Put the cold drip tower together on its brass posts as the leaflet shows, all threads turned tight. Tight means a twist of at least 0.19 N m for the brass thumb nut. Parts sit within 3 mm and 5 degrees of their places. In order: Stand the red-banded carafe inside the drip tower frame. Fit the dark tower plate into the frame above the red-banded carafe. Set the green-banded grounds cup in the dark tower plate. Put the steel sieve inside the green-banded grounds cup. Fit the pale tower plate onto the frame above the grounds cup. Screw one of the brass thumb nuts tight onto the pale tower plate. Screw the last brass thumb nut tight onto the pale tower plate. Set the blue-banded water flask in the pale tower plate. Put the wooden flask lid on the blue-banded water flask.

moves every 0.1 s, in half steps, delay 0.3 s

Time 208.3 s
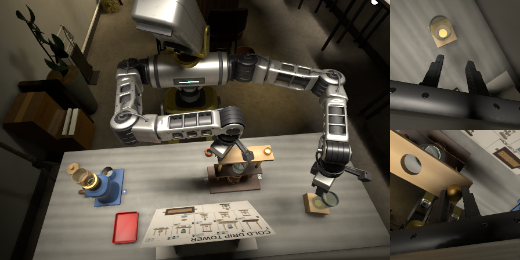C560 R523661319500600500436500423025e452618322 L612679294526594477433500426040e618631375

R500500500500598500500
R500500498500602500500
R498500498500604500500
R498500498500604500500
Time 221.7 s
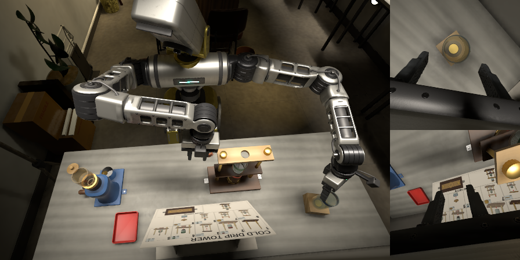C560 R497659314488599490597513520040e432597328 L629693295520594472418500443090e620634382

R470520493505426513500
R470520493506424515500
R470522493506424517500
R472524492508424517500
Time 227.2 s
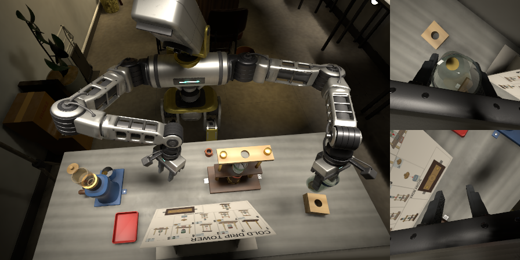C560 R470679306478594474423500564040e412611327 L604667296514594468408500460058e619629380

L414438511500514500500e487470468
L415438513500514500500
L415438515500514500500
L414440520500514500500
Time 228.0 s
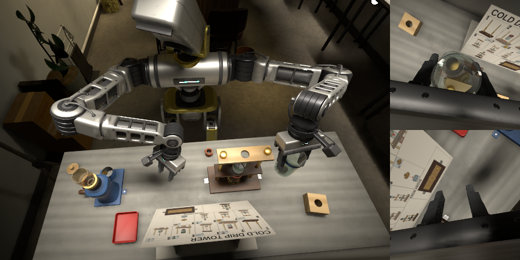C560 R470679306478594474423500564040e412611327 L566640303506594466402500481058e612618365

L428480551500510500500
L443496548500506500500
L463512535
L484522518
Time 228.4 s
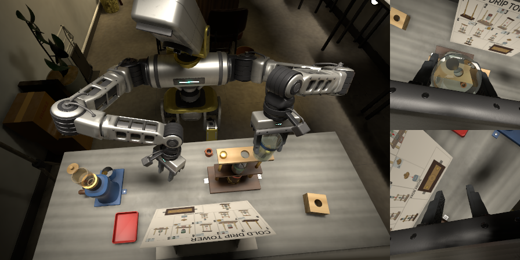C560 R470679306478594474423500564040e412611327 L547633315503594465400500491058e607611360

L495528507
L500532500
L500526500
L500512500
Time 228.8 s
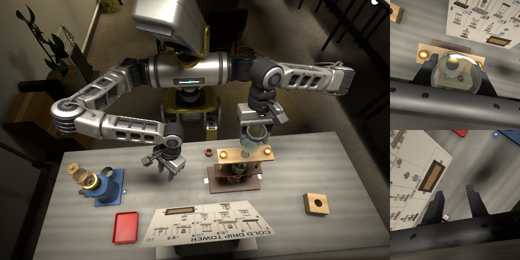C560 R470679306478594474423500564040e412611327 L544637319503594465400500491058e606611359

hold
hold
hold
L500502500
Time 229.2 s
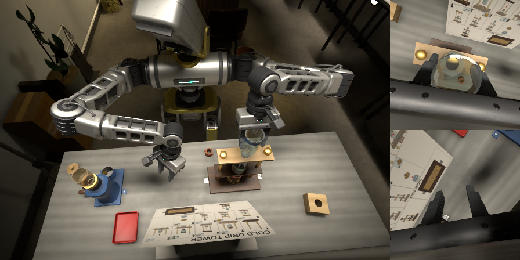C560 R470679306478594474423500564040e412611327 L544641318503594466400500491058e607613359

L500506498
L500508498
L500510500
L500510500
L500510500
L498510500
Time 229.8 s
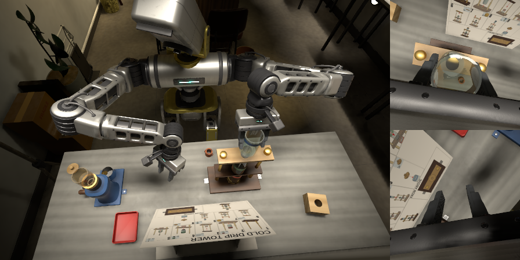C560 R470679306478594474423500564040e412611327 L544642318503594466400500491058e607614359

L498510502
L500508500
L500508500
L500510500
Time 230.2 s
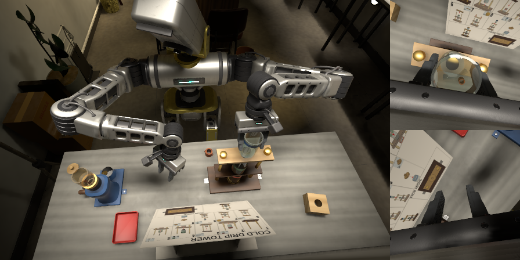C560 R470679306478594474423500564040e412611327 L544645318503594466400500491058e607615359

L500510500
L500510502
L500510502
L500508500
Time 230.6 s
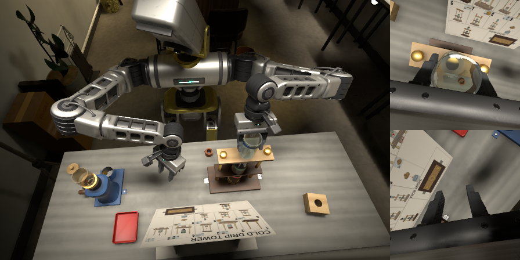C560 R470679306478594474423500564040e412611327 L544647318503594465400500491058e608616359

L500508500
L500510500
L500510500
L500510500
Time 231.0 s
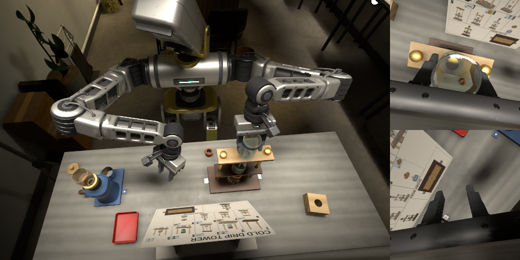C560 R470679306478594474423500564040e412611327 L544650318503594466400500491058e608617359

L500508500
L500504500
hold
hold
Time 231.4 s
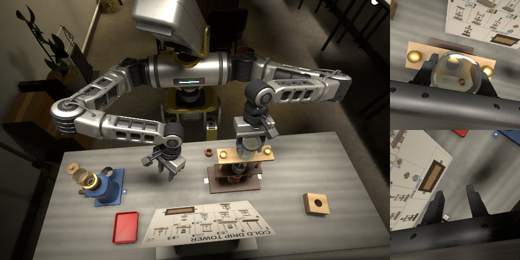C560 R470679306478594474423500564040e412611327 L544652318503594466400500491058e608618359

L500502500500500500520
hold
hold
hold
hold
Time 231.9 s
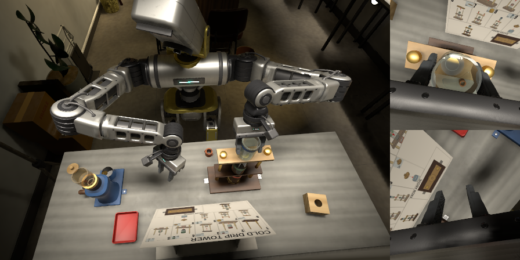C560 R470679306478594474423500564040e412611327 L544652318503594466400500491078e608618359

hold
R482498502500500500514 L499486506
R463492507 L499468513
R438482514e440486532 L496446519e495468505
R420472518498500500500 L497434523
R409464523 L499438523
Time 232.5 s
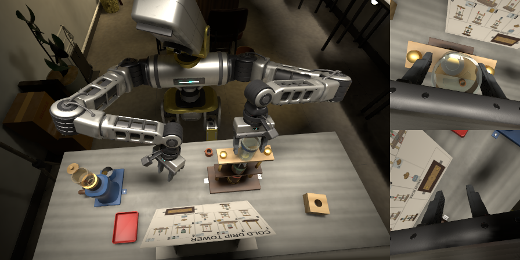C560 R467679307478594474423500564054e408611329 L544650319503594466400500491078e608617359

R405458524498500502500 L500452516
R405456524497500505500 L508464498
R405458524 L518474481e503488512
R405462526499502504500 L533478457e506490517
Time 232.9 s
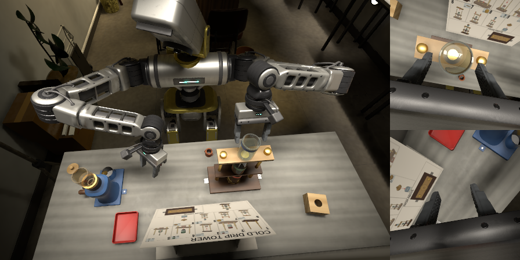C560 R450672311478594472423501564054e389609341 L543637324503594465400500491078e607610361

R401468527497502505500 L546480440e507498513
R399476525 L558482429
R397484526498500502500 L564484428
R397496526497500505500 L568484429
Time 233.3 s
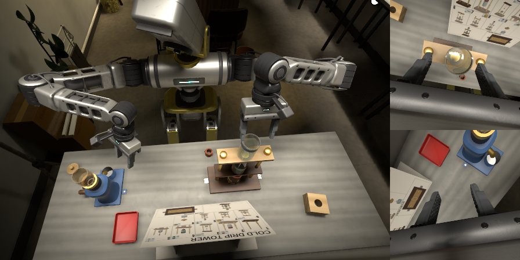C560 R429663317476592470424501565054e373614360 L549632318503594466400500491078e608609363

R397508526 L571482433
R399522523497500503500 L568482439
R401534523497500503500 L560484447
R404544522497502505500e507574595 L544486461
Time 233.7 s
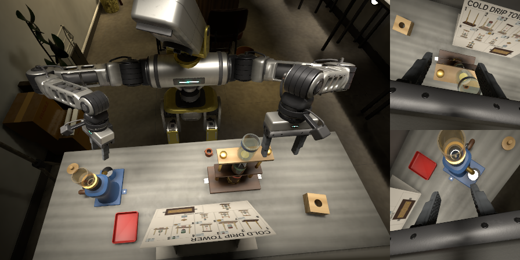C560 R407661322474591468423501564054e363629383 L563628302502594466400499491078e608611363

R410552519e516568587 L527490473
R416560517497500505500e523556583 L513496487
R418566517e526542578
R422572516497500503500e528534569 L500500500
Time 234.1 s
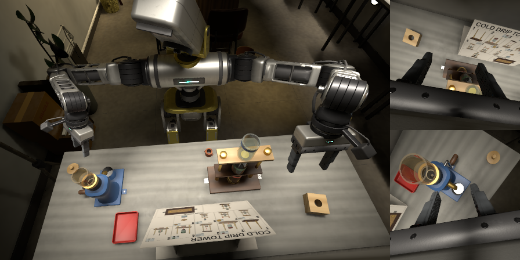C560 R386669327472590466424501565054e364646405 L574624292503594466400500491078e607611361

R425576515497500503500e528526559
R431578512497500503500e523516548
R433580511497500503500e521514536
R435582511497500503500e518516527
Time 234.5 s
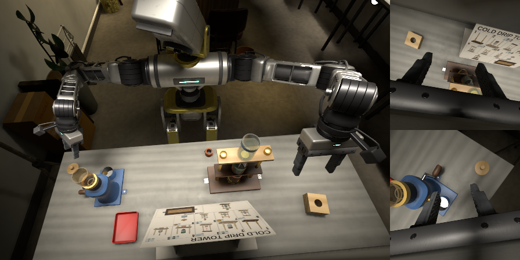C560 R368684331471589464424501564054e370654420 L575624291503594466400500491078e607611361

R439584510497500503500e514514515
R446582508e508510506
R452574507498500502500e504510499
R464554504e501508496
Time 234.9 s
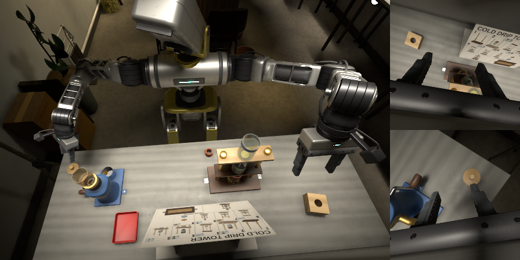C560 R353702334469587463423500564054e374657426 L575624291503594466400500491078e607611361

R478536503
R490518500
hold
hold
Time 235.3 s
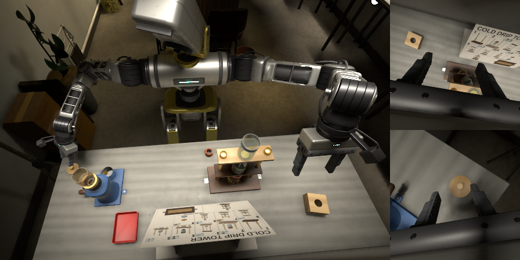C560 R344716335468587462423500564054e374658426 L575624291503594466400500491078e607611361

hold
hold
R498514498
R495528495
R492540492e498512484
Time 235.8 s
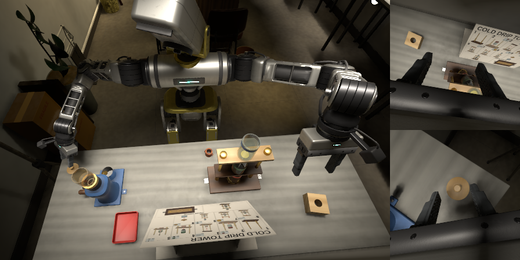C560 R343718335468587462423500564054e374658426 L575624291503594466400500491078e607611361

R491548490e498516482
R494542491e498514484
R495530495
R497522497500502500500
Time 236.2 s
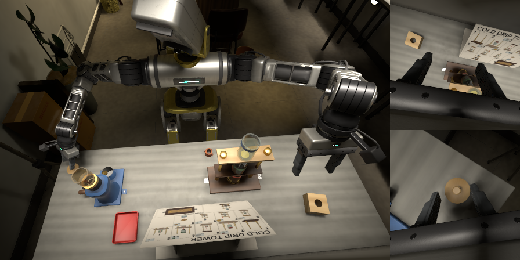C560 R342726333468587462423500564054e373660423 L575624291503594466400500491078e607611361

R497518497
R497510497
hold
hold
